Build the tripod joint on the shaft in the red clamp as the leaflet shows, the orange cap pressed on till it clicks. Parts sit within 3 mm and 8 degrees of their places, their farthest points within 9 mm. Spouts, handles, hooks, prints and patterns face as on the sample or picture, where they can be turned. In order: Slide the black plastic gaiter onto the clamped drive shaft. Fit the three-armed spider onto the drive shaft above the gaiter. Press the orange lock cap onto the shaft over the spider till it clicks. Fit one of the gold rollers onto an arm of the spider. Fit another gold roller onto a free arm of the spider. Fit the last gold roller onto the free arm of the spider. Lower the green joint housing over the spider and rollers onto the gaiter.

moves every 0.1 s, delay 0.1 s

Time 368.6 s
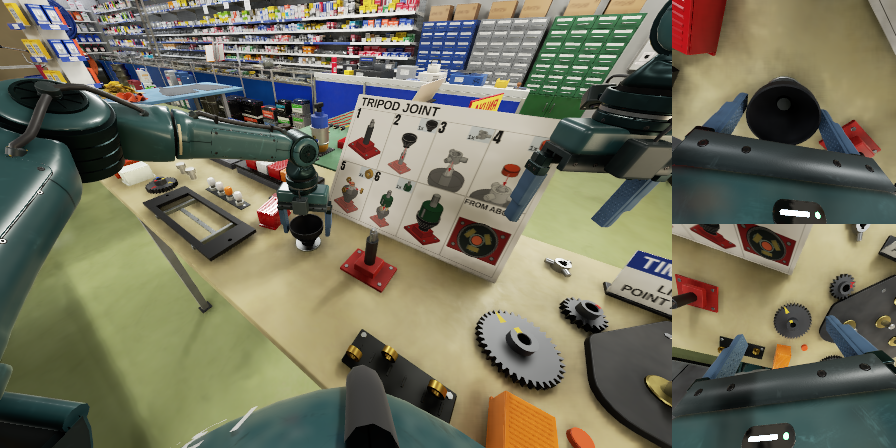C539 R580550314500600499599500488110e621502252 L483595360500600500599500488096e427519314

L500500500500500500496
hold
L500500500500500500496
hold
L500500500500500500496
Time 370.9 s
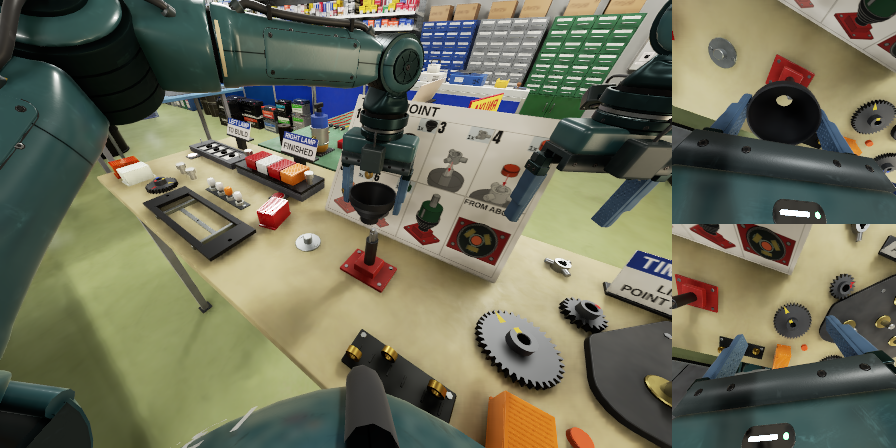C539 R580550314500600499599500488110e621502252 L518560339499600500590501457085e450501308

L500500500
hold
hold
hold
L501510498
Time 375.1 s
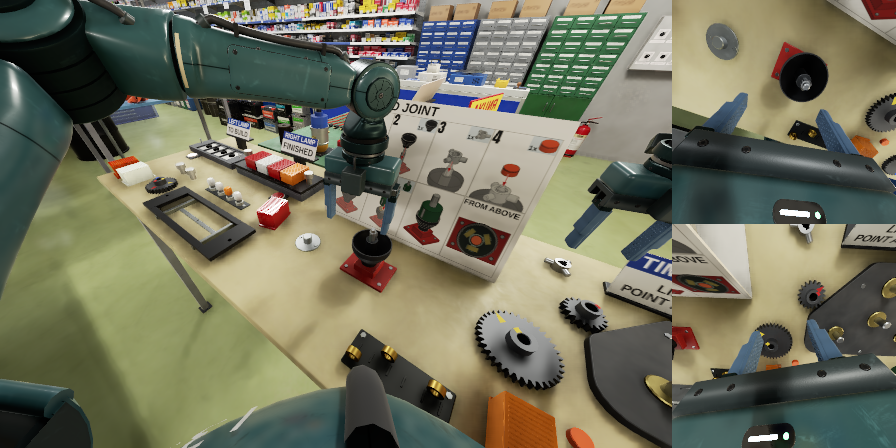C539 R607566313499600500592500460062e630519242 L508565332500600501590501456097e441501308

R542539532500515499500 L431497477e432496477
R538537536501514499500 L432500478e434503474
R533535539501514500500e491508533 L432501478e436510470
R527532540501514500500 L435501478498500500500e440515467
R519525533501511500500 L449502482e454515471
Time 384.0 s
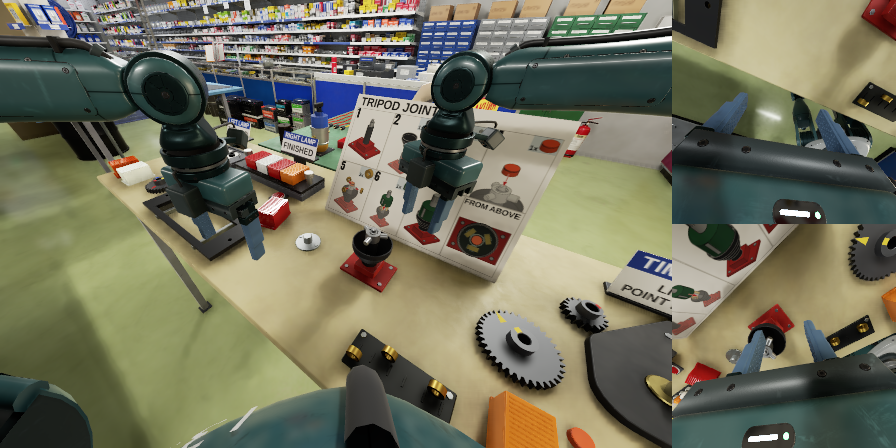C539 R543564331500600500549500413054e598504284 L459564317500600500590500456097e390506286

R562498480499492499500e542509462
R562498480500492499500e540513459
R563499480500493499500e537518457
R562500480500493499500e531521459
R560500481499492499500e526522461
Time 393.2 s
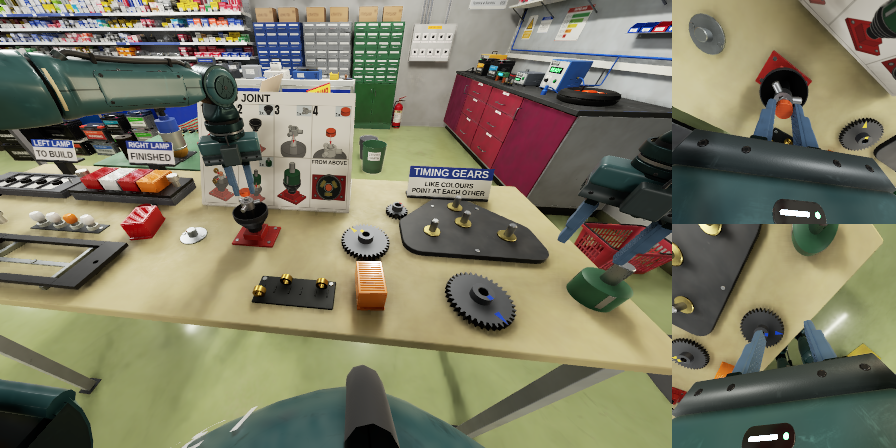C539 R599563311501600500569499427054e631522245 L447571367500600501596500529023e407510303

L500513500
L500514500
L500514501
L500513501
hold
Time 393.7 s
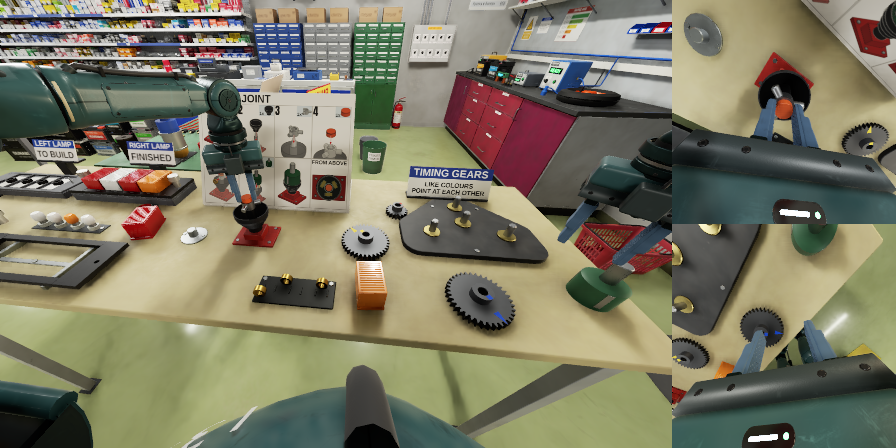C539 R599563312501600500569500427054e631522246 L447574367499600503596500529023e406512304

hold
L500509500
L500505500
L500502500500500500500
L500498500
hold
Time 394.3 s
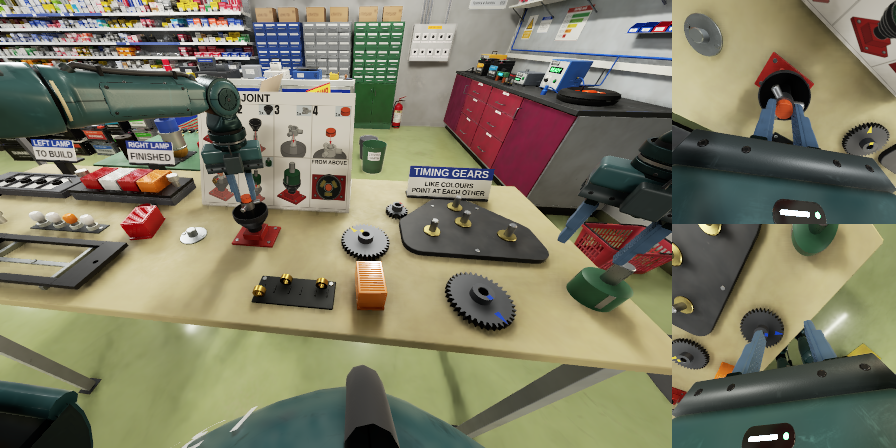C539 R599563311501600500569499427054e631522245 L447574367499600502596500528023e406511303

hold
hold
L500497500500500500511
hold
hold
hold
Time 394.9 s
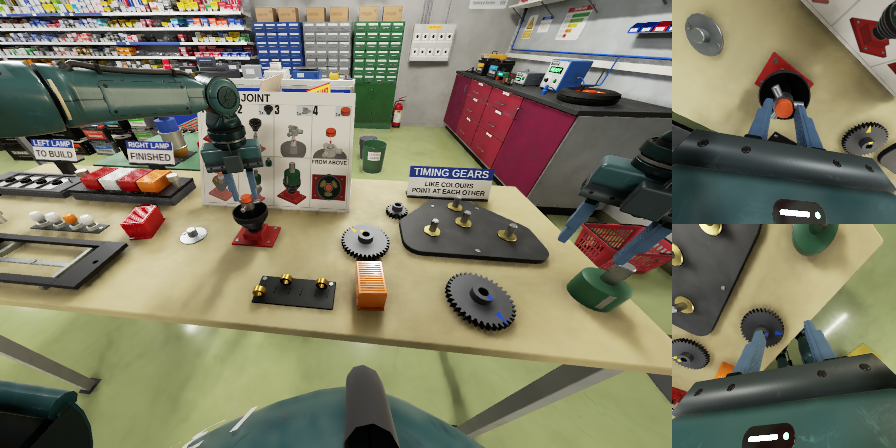C539 R599563312501600500569499427054e631522245 L447573367499600502596500529034e406511303

L501497496500501500500
L504489488500503500500
L508492474500506500504e489490488
L513508456499509500500e482493484
L515524445499510500500e478501484
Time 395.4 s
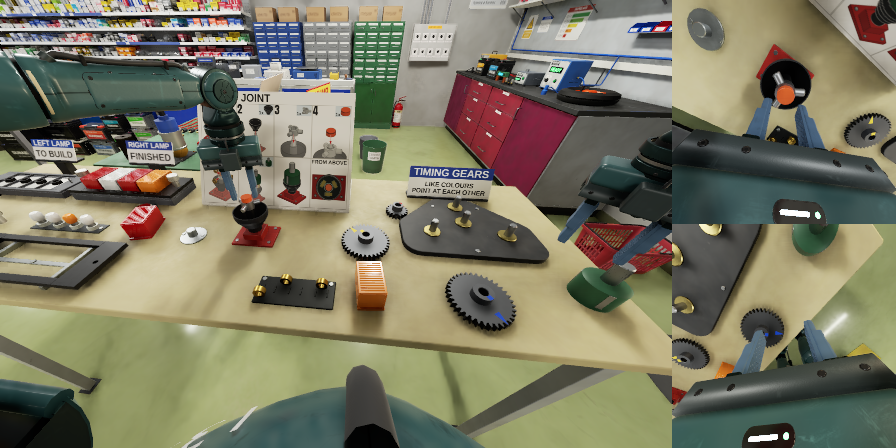C539 R599563311501600500569499427054e631522245 L448570363499600502597500526034e404509300

L516531441499511500500e480505486
L517532441498511499500e483509490
L517531444498511499500e486516496
L514525451499510500500
L510518462499508500500
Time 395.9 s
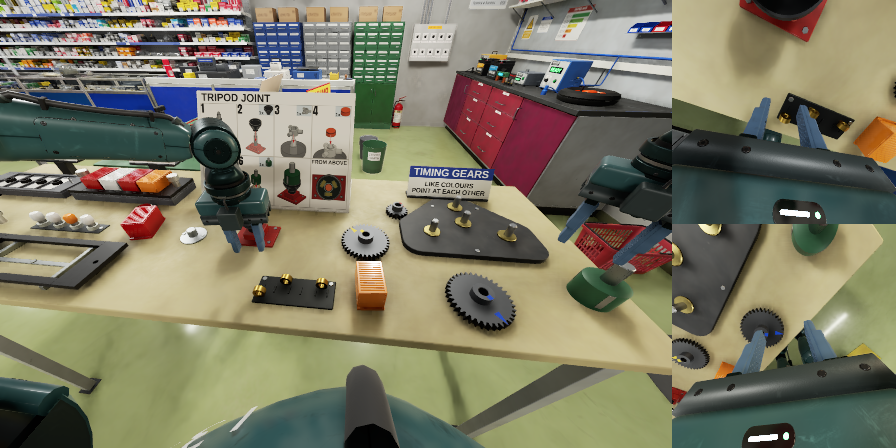C539 R599563311501600500569499427054e631522245 L457585331500600501600500504038e394512294

L507509477
L503504490499502500500
hold
hold
hold
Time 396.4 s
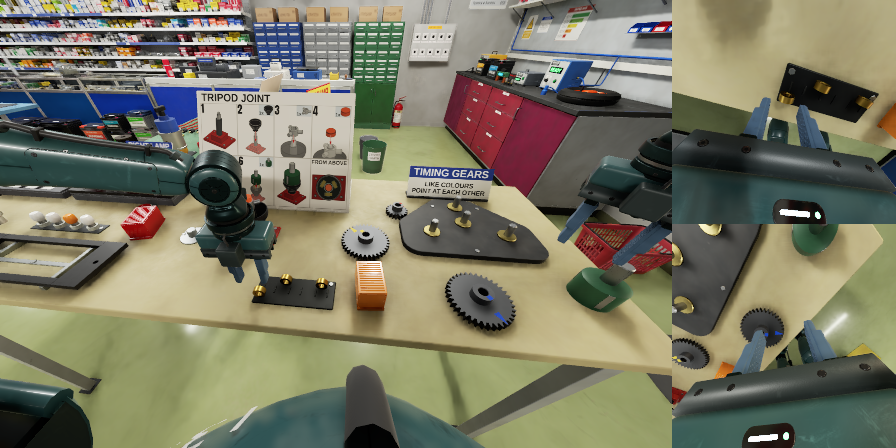C539 R599563311501600500569499427054e631522245 L460590320500600500600500496038e393514294

hold
L502512500
L504524500
L503527500
L501523500
L500514500
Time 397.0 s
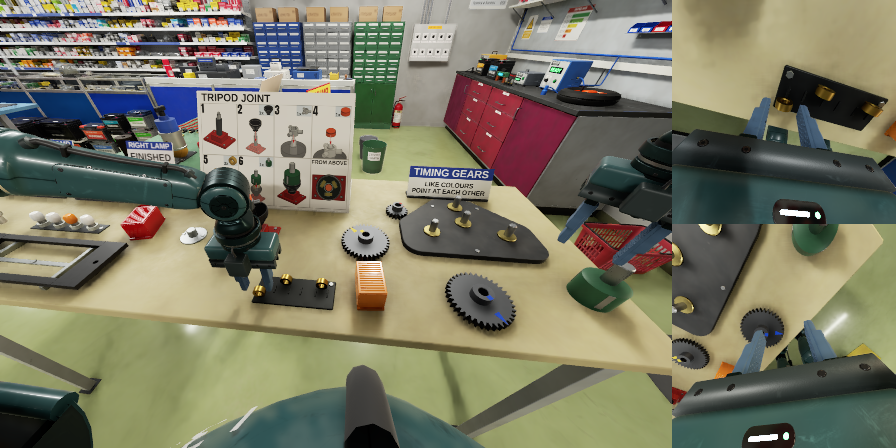C539 R599563311501600500569499427054e631522245 L461597320500600500600500496038e395517297

hold
L500500500
L500499500500500500480
hold
L500500500
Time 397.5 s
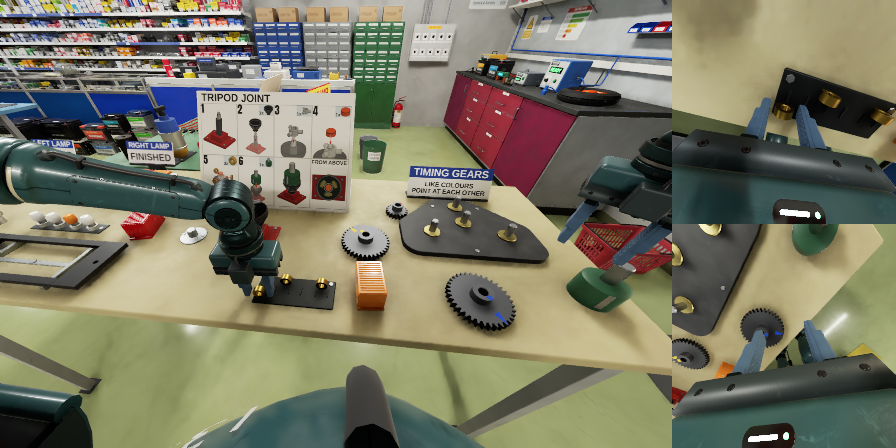C539 R599563311501600500569499427054e631522245 L461601320500600500600500496032e395519298

hold
hold
L500500500500500500493
L500500500500500500504
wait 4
L499485501500504500500
L498468505500511499500e495487490
L494454514500524499500e494484487
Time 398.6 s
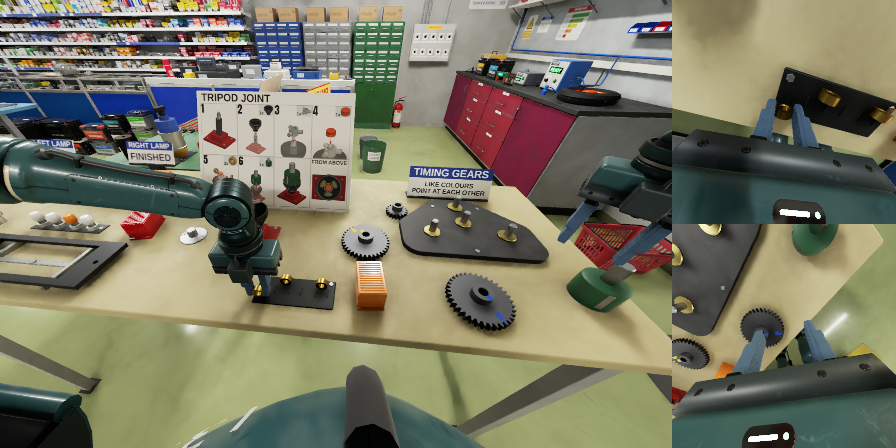C539 R599563311501600500569499427054e631522245 L461599320500600500600500494024e394518297

L489447524499536500500
L486445532499542500500
L484446537499544500500
L482448541500544500500e507491501
L480452544500545500500e511490505
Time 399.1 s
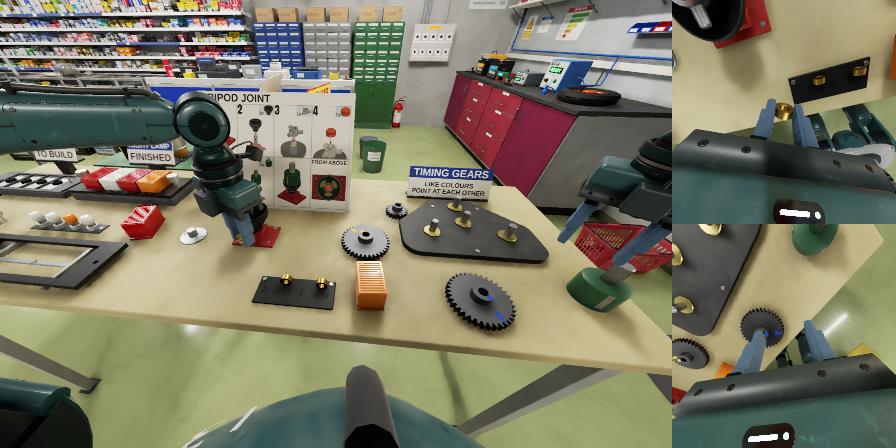C539 R599563311501600500569499427054e631522245 L455572333500600499578499437024e392512293

L479460548501544500500e515494511
L477471553501545500500e520497516
L476496554500544500500
L477519551501544500500
L482542540501543501500
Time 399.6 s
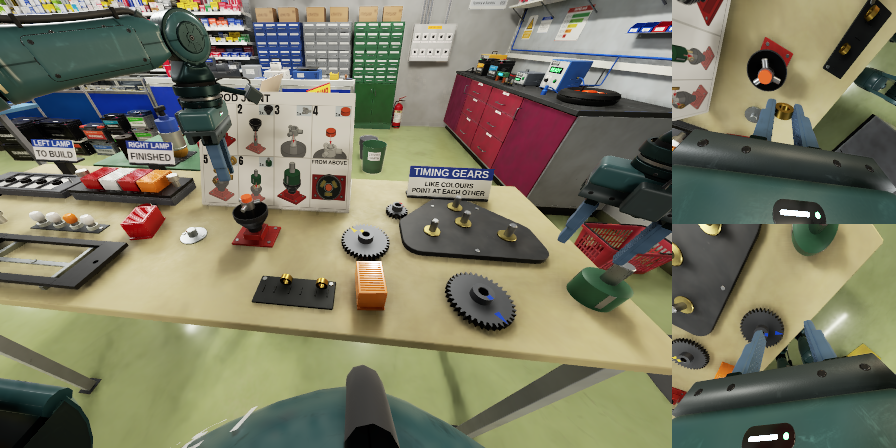C539 R599563311501600500569499427054e631522245 L444554360501600499507499400024e401510299

L488554527501541501500e506525514
L493550516501533501500e501522508
L496537509501523500500e499516504
L499520503501513500500
hold
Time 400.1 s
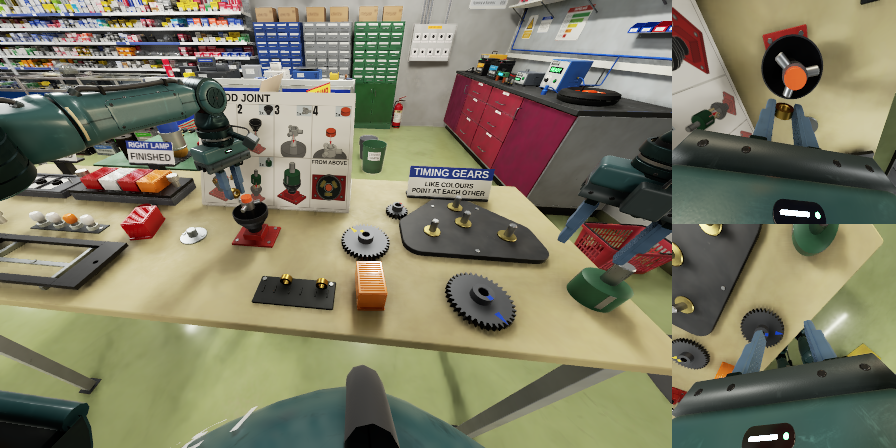C539 R599563311501600500569499427054e631522245 L438576373500600500446500416024e404522306

L500501500
hold
hold
L502501499
L504502497
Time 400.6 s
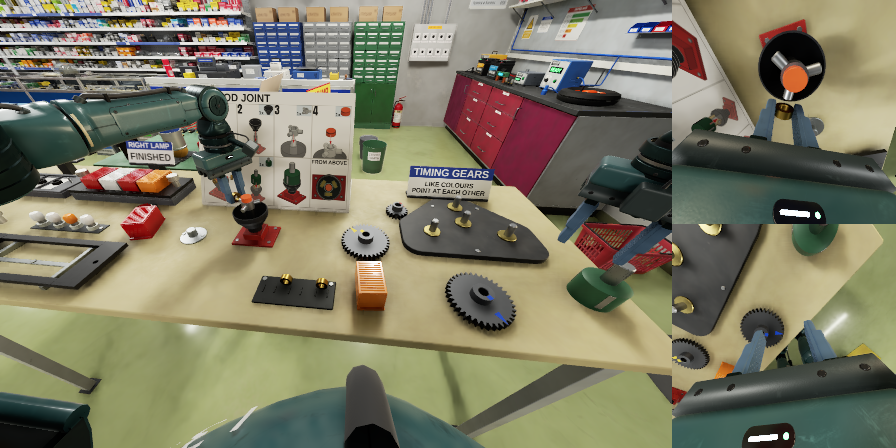C539 R599563311501600500569499427054e631522245 L438578373500600500442500418024e404523306

L505502496500501500500
L504501496
L504500497
L505500497
L505500497
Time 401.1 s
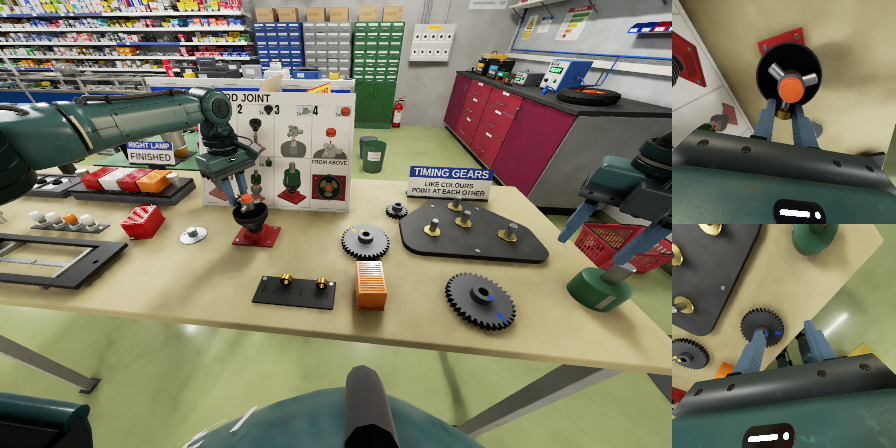C539 R599563311501600500569499427054e631522245 L440579371500600500442500419024e404523306

L505500497
L505501496
L505500496
hold
hold
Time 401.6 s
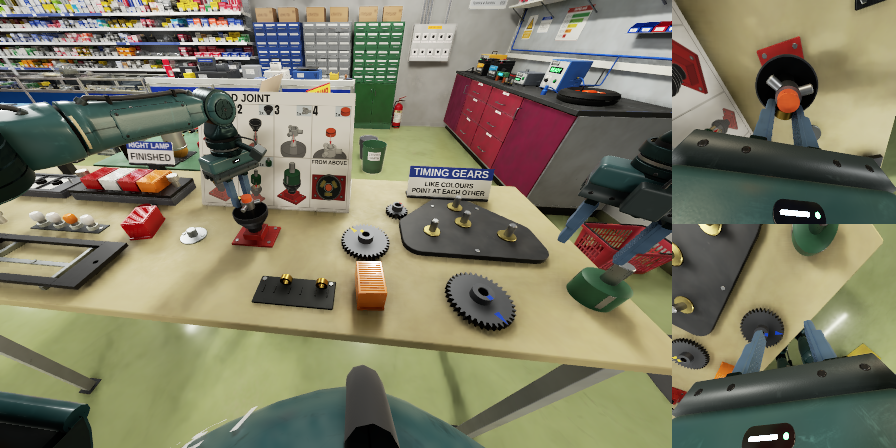C539 R599563311501600500569499427054e631522245 L443579369500600500442500419024e403522305

hold
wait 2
L500501500
hold
hold
L500501500499500500511
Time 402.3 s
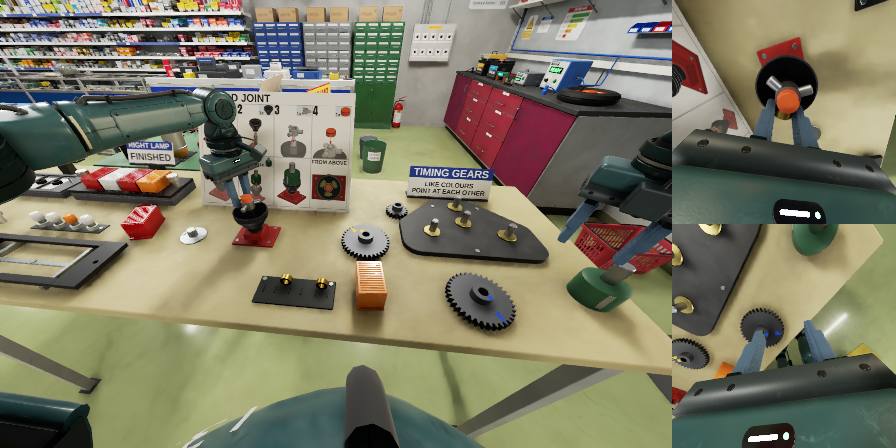C539 R599563311501600500569499427054e631522245 L443579370500600500442500419024e403523305

hold
hold
hold
L500495500
L500482500
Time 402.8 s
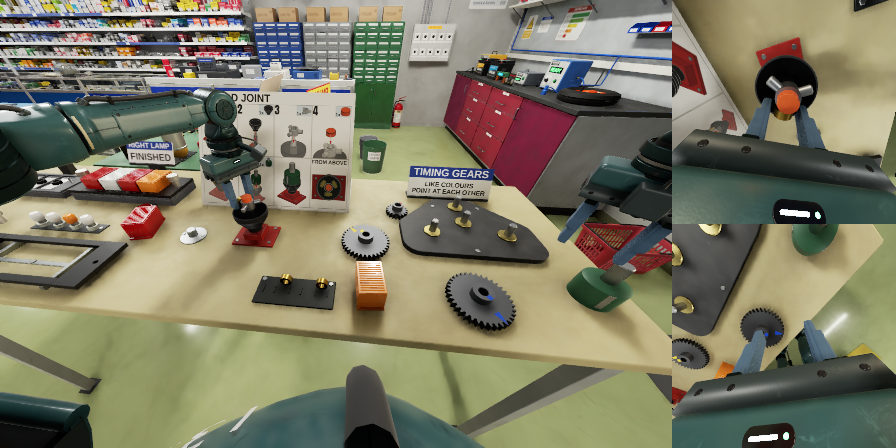C539 R599563311501600500569499427054e631522245 L443579369500600499442499419035e404523306

L504473495501504500504
L516475479500517499500e495486492
L528486463500528500500
L535501454500534500500
L537513451499535500500
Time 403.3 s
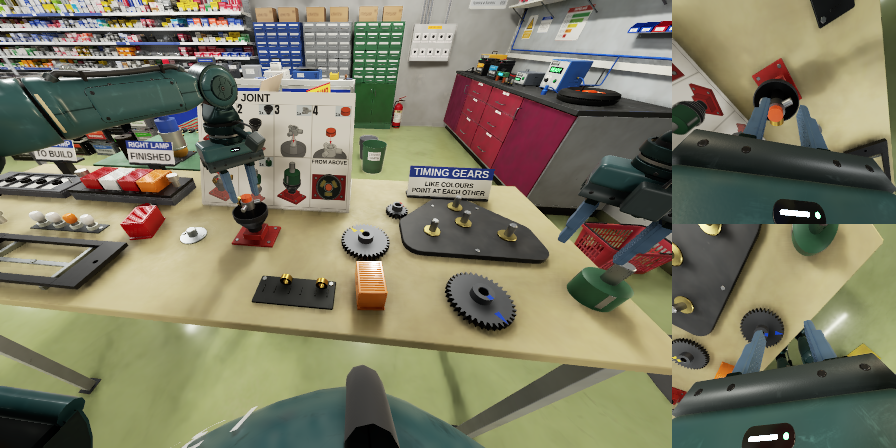C539 R599563311501600500569499427054e631522245 L449569361500600500425500434039e402518303

L537523451499535500500e497503499
L537528452499535499500
L534531455499534499500
L529533461499531500500
L521529473499524500500
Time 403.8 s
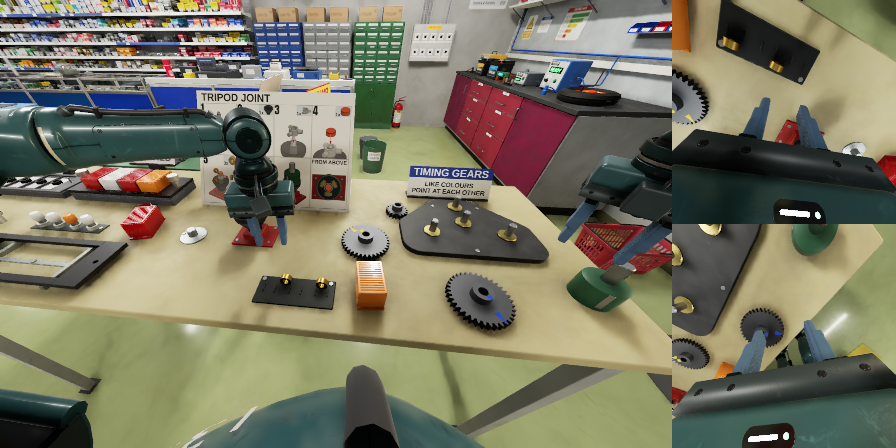C539 R599563312501600500569499427054e631522245 L470582333500600500400500498039e400520303

L513522484499516499500
L506512493500508499500
L501504498
hold
hold
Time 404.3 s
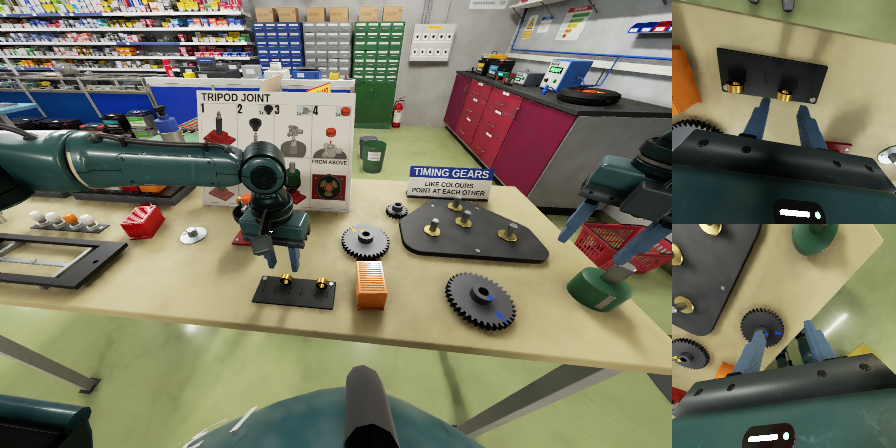C539 R599563311501600500569499427054e631522245 L474590327500600500402500519039e403524306

L500512499499498500500
L499524498499497500500e503506503
L499527499500498500500e502508503
L499522500
L500513499
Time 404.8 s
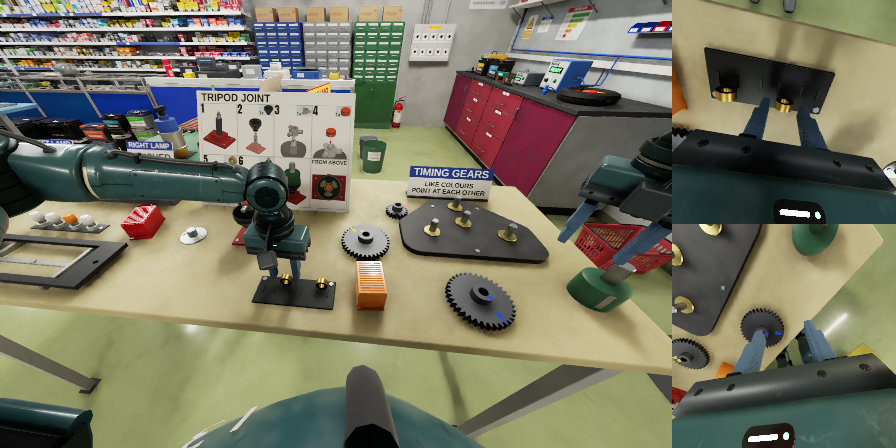C539 R599563311501600500569499427054e631522245 L474599327500600500401500516039e403527307

hold
L500500500
L500499500500500500479
hold
L500500501
hold
L500500500
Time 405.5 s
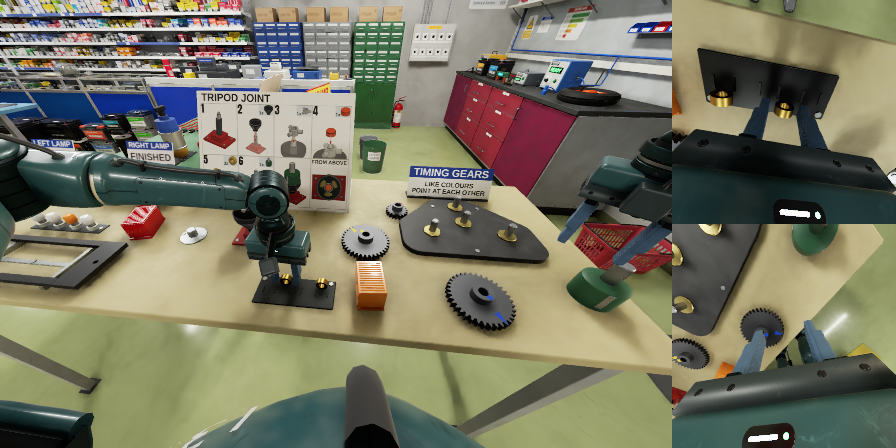C539 R599563311501600500569499427054e631522245 L474601327500600500401501516038e404529307

hold
hold
hold
hold
L500500500500500500493
L500500500500500500504
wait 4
L500487501500496500500
L499474502500489500500
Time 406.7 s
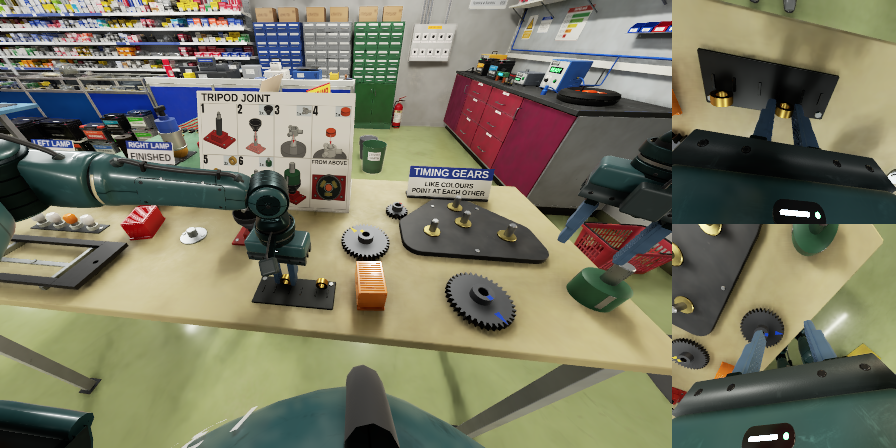C539 R599563311501600500569499427054e631522245 L474601326500600499401500515024e404529307

L497467508500476500500
L494468515500464501500e499483495
L492471522500458501500e501483496
L490475528500457500500e502486497
L488479532500457500500
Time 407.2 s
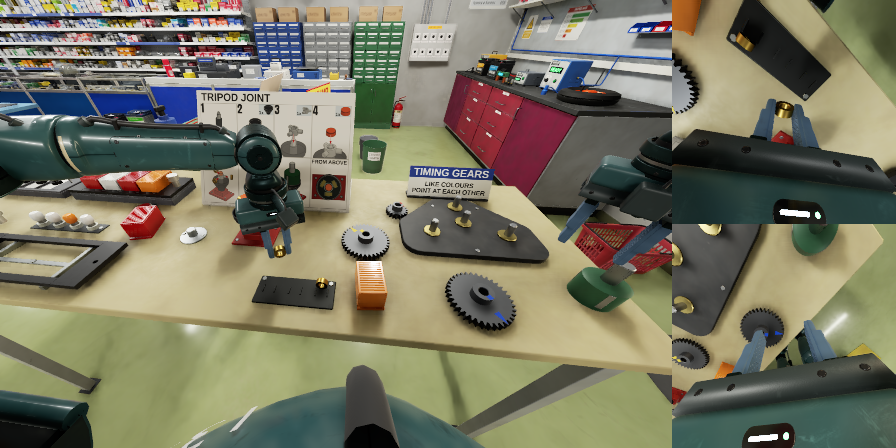C539 R599563311501600500569499427054e631522245 L471584334500600499409500460024e403521305

L487483534500456500500
L487486535501456501500
L486489537501456501500
L486492537500457500500e511495505
L486495537500457500500e513496506
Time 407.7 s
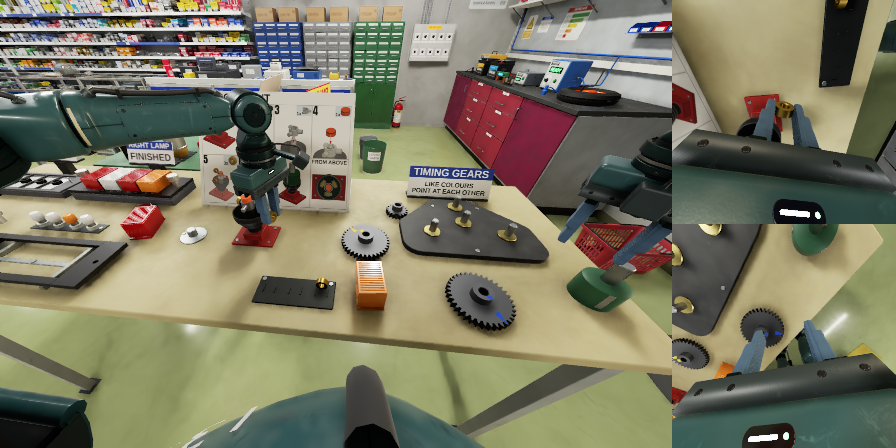C539 R599563311501600500569499427054e631522245 L464576353501600499467500406024e405518305

L486499536501458501500e514499507
L486504534501460501500e514503508
L490506526501469500500e511504507
L494507517501478500500
L497505509501488500500
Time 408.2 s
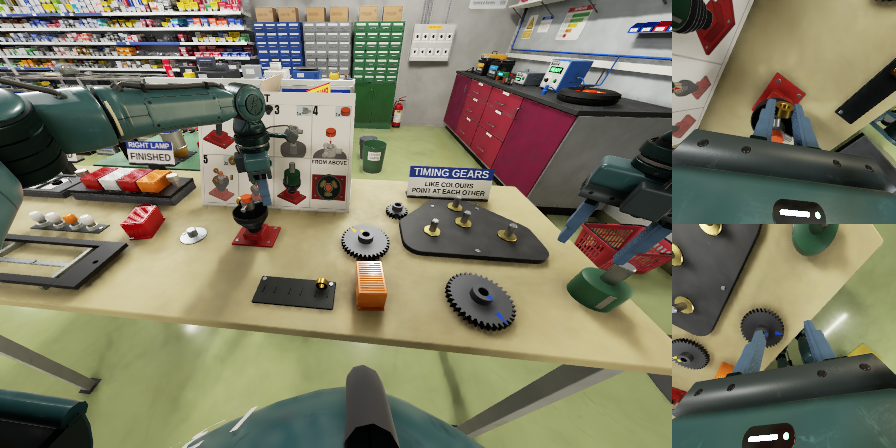C539 R599563311501600500569499427054e631522245 L458577370501600500534499406024e413519309

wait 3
L500500500500500500500
hold
L499500499
L497501498
L496501497500501499500
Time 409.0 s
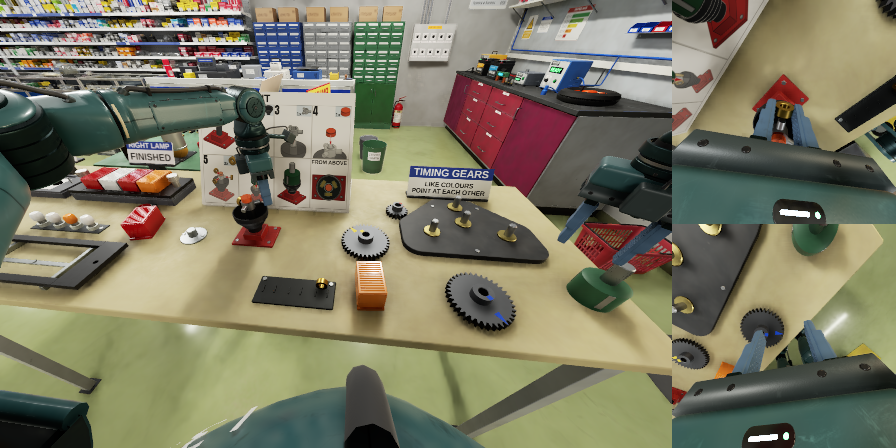C539 R599563311501600500569499427054e631522245 L458579371501600500540500408024e413519310

L495501497
L495501497
L495500498
L495500498
L494500498
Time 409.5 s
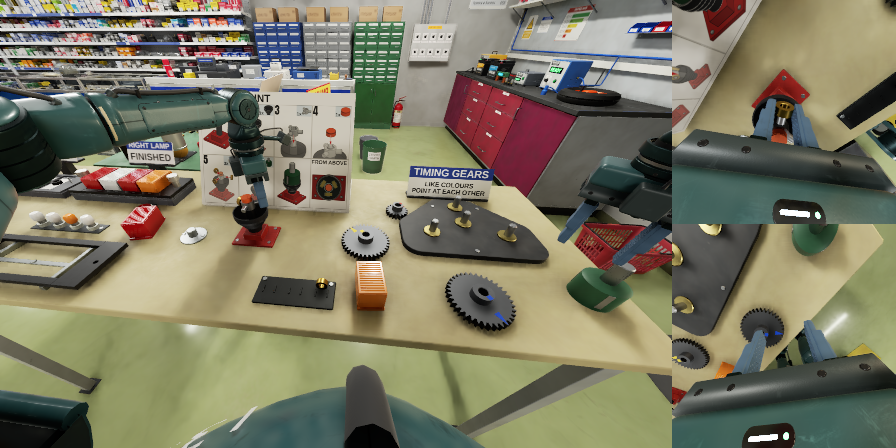C539 R599563311501600500569499427054e631522245 L455579370502600500540500408024e410520309

L494500497
L494501497
L496501498
hold
L499501500
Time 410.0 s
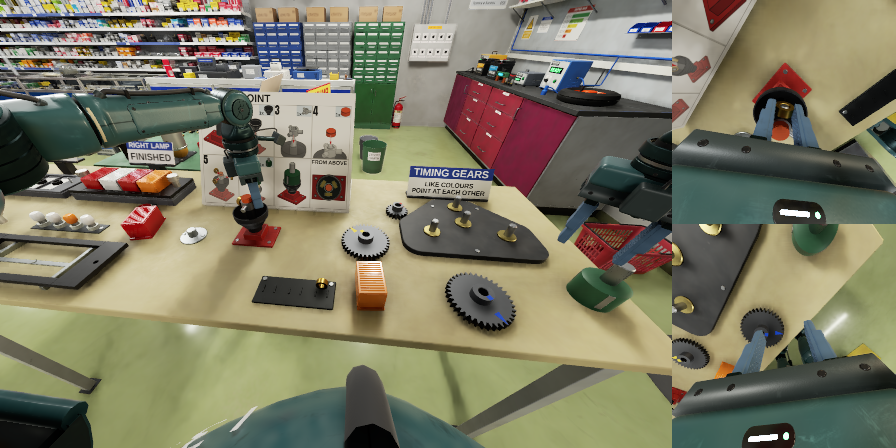C539 R599563311501600500569499427054e631522245 L453579369502600501540500408024e408520307

hold
hold
hold
hold
hold
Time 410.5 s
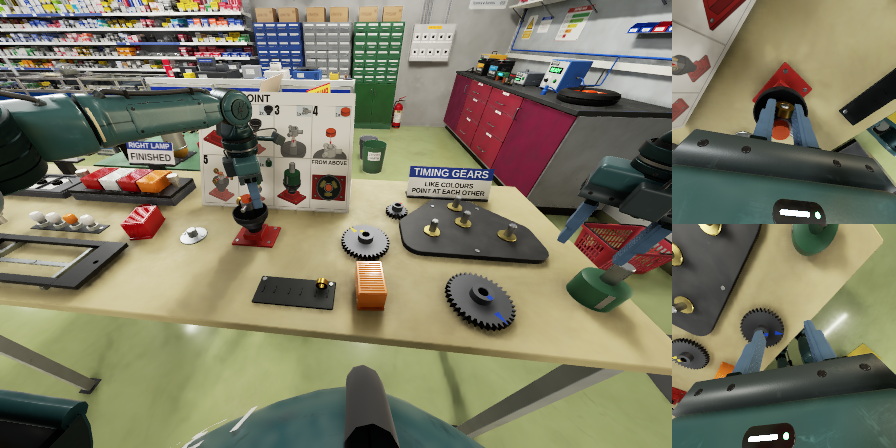C539 R599563311501600500569499427054e631522245 L452579369502600501539500408024e408520307

hold
hold
L500501500500500500511
hold
hold
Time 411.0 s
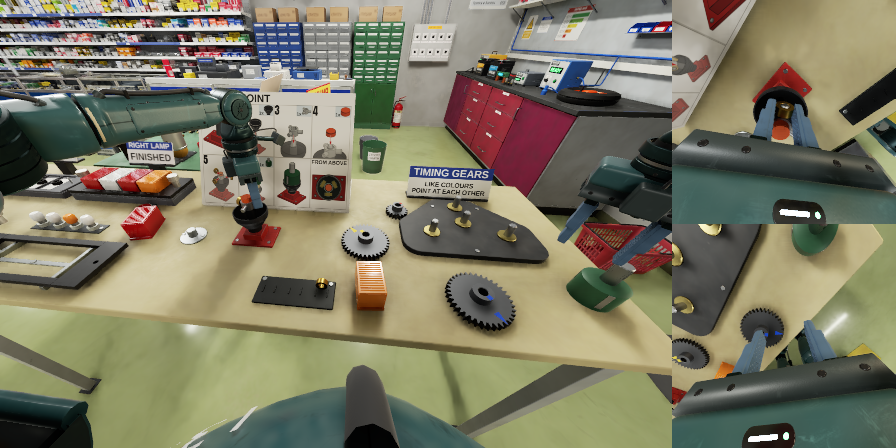C539 R599563311501600500569499427054e631522245 L452579369502600501540500408025e408520307

hold
L500496500
L500482500
L503471497500505500504
L514475486500521500500e500487495
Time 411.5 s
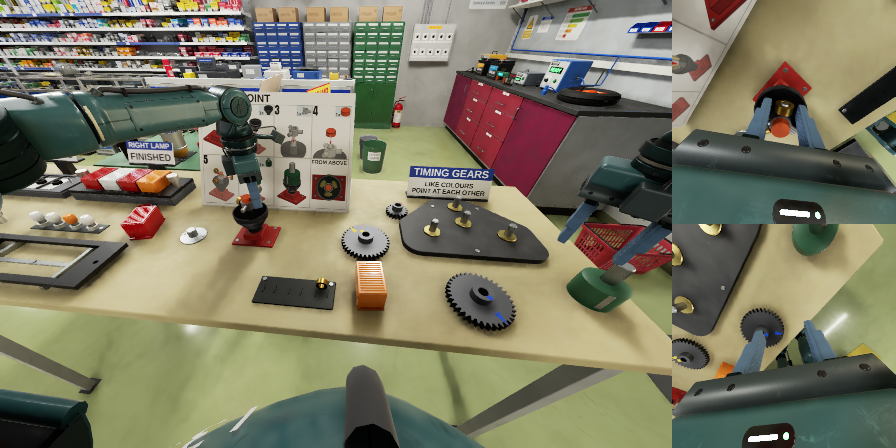C539 R599563311501600500569499427054e631522245 L452578369502600500540500408035e408519307

L524487475500536500500e499490496
L530500469500542500500e498497497
L532509467500543500500e499502500
L533513465499544500500e501504502
L532515466499544500500e505503504
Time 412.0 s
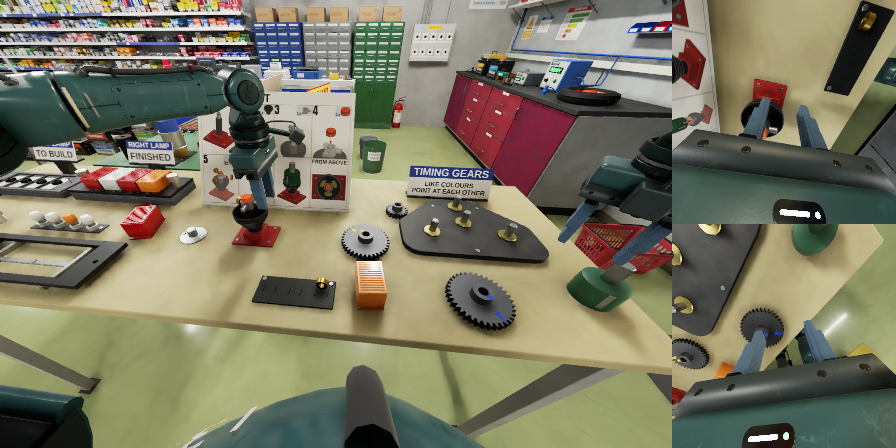C539 R599563311501600500569499427054e631522245 L464571356501600500480500402039e407515305

L531517467500544500500
L532518467500545500500
L532519467500544500500
L531520467500544500500e516507510
L529521469500543500500e519506510
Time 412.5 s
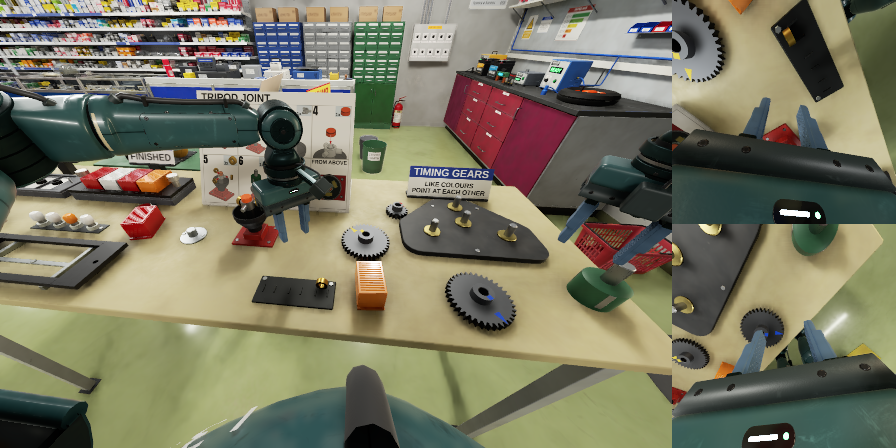C539 R599563311501600500569499427054e631522245 L481580337500600500414500449039e412519309

L527521472500540500500e518506509
L521517478499531500500
L514512485499521500500
L507506493500511499500
hold
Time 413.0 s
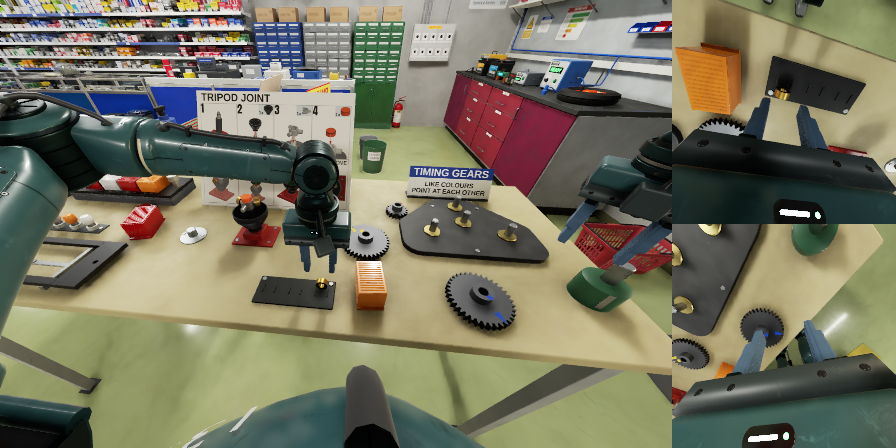C539 R599563311501600500569499427054e631522245 L494589324500600500400500510039e420522313

hold
hold
L499513500
L499525500500501501500
L499527500
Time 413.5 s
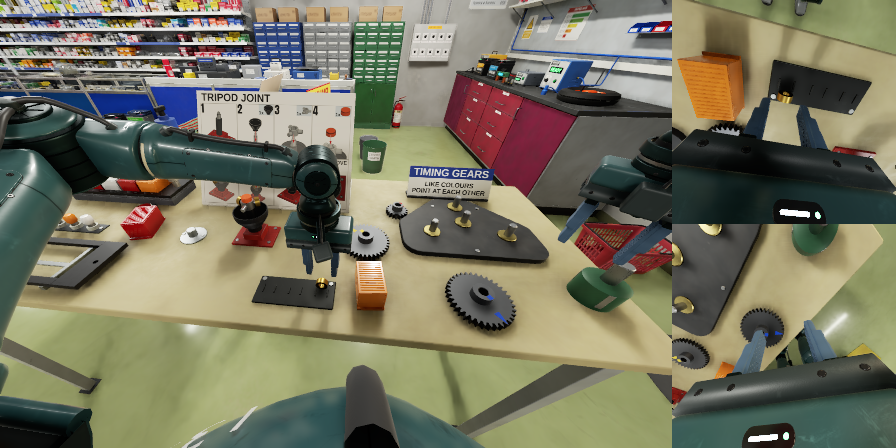C539 R599563311501600500569499427054e631522245 L494590324501600500401501513039e420524314

L500522501500500500500
L500513500
L499505500
hold
L500500500500500500479
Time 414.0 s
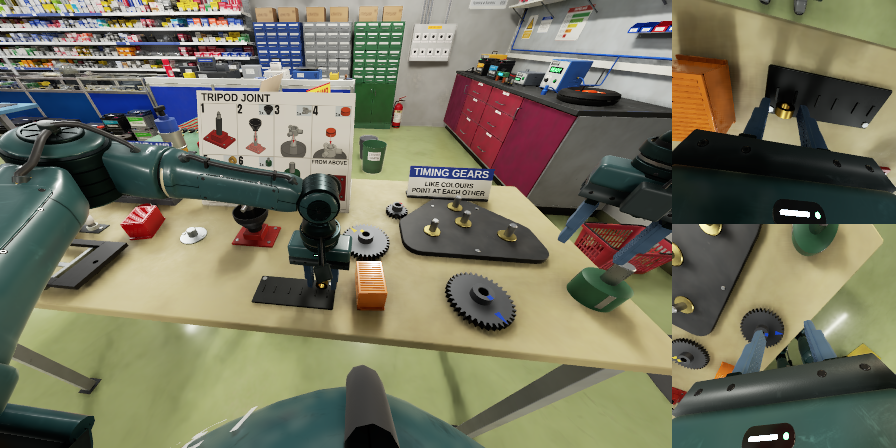C539 R599563311501600500569499427054e631522245 L494601323500600500401500514039e421529315

hold
hold
hold
hold
hold
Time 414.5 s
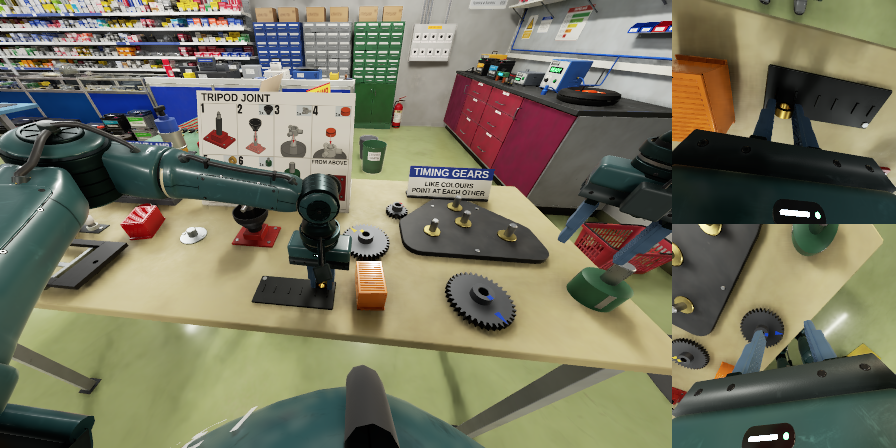C539 R599563311501600500569499427054e631522245 L494601323500600500401500514024e421529315

L500500500500500500493
L500500500500500500504
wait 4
L499485501
L496469503e494483495
L483459511e484480490
L468458520e473482485
L456464527499499500500e466489482
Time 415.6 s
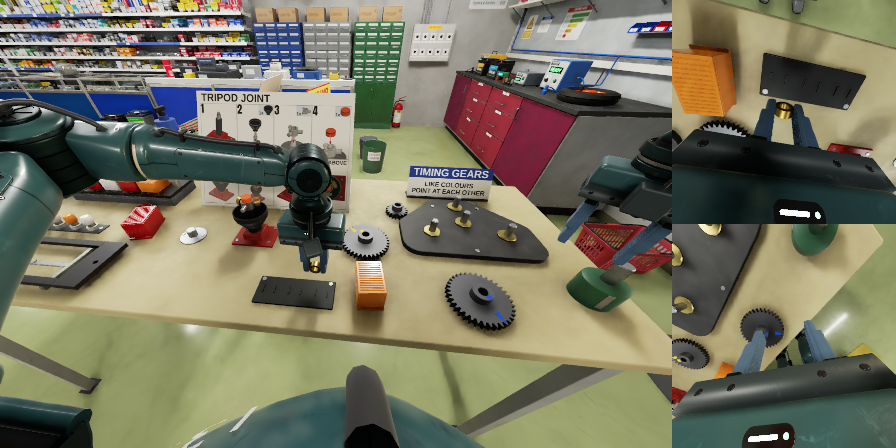C539 R599563312501600500569499427054e630522245 L489588327500600500401500514024e417523313

L450472531e466494481
L446480534
L445486535
L445493535500499500500
L449500533e483506489
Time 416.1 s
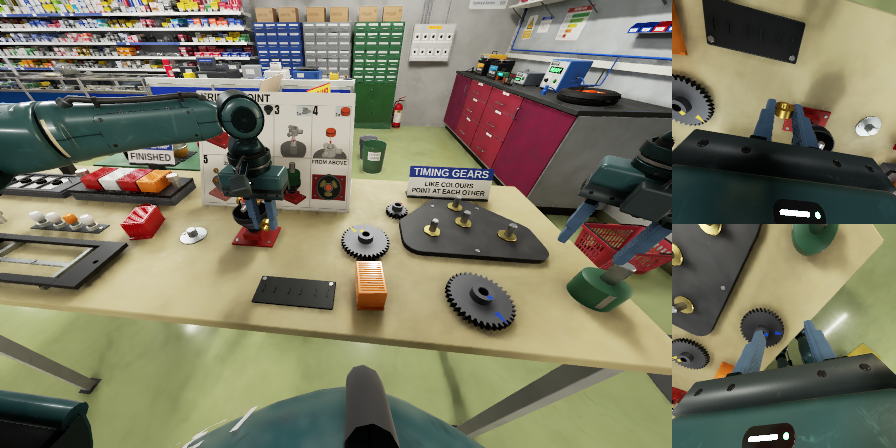C539 R599563311501600500569499427054e631522245 L461576345500600499401500513024e400521303

L459505526e489505493
L473507517e494503496
L487506509e498503499
hold
L500501500
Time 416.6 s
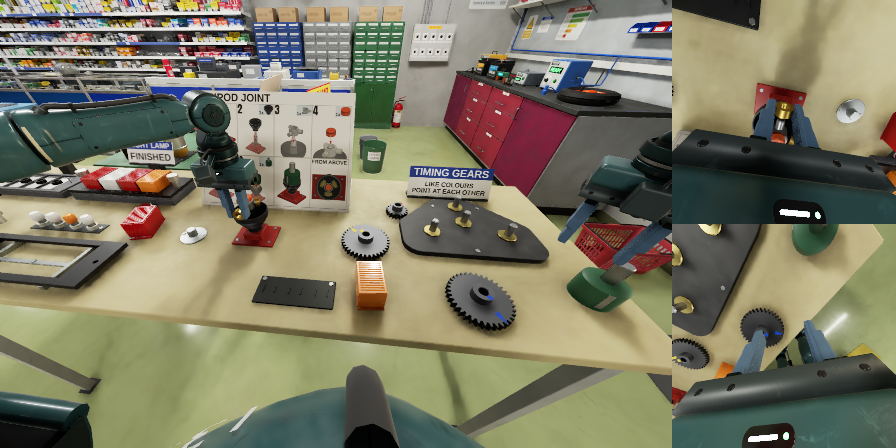C539 R599563311501600500569499427054e631522245 L446578355500600500401500512024e395524300

hold
L500500500
L500501502
L501501504499499500500
L501501506
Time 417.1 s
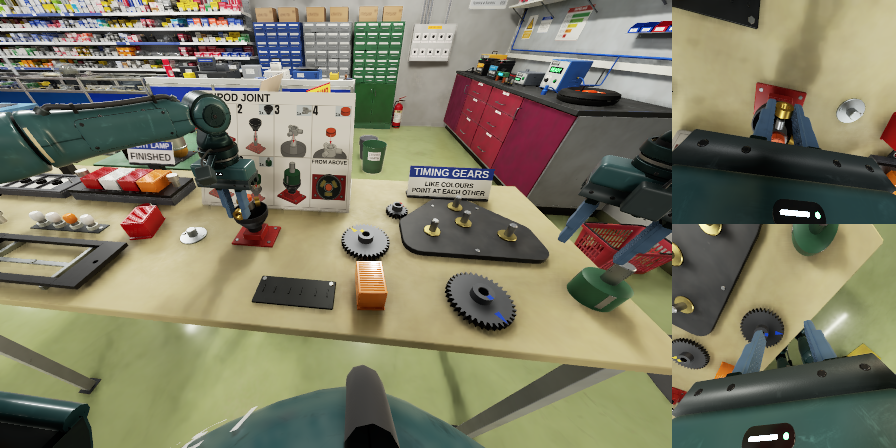C539 R599563311501600500569499427054e631522245 L446578355500600500401500512024e395524300

L501501506
L500501506
L501500506
L501499506
L501500506
